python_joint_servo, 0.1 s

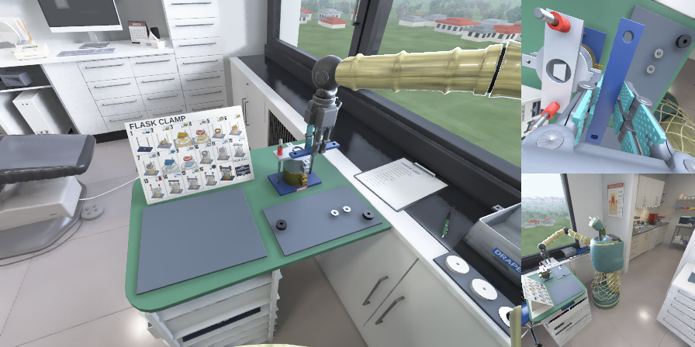R joints 123 44 57 99 -68 -78 -61, 765 -246 226, 0 0 -100, -95 -30 0, 26. Torso joints 544. Base. Head -5 40. Camera 135 -9 657, 76 -7 -64, -9 -100 0
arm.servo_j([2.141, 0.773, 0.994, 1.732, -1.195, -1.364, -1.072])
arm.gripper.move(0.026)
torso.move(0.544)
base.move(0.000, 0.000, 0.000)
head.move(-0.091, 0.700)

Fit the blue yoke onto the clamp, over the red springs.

arm.servo_j([2.126, 0.698, 1.020, 1.607, -1.155, -1.395, -1.126])
arm.gripper.move(0.000)
head.move(-0.093, 0.700)
